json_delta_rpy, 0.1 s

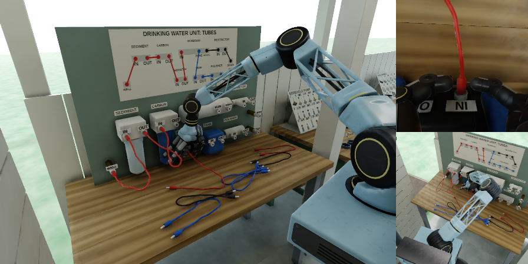R 811 27 81, 11 3 -99, 15 99 5, 26, tips 0 -26 157, 30 125 157, 0 24 160, -30 124 157. Base. Camera 8 627 636, 71 -58 -39, -64 -76 -3

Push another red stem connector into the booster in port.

{"arm": {"position": {"x": -13.2, "y": 4.9, "z": 6.2}, "rotation": {"roll": -0.3, "pitch": 0.0, "yaw": 2.6}, "grip": 0.11, "thumb": {"thumb_x": 0.0, "thumb_y": 1.0, "thumb_z": 0.0}, "middle": {"middle_x": 0.0, "middle_y": -1.2, "middle_z": -0.4}}}
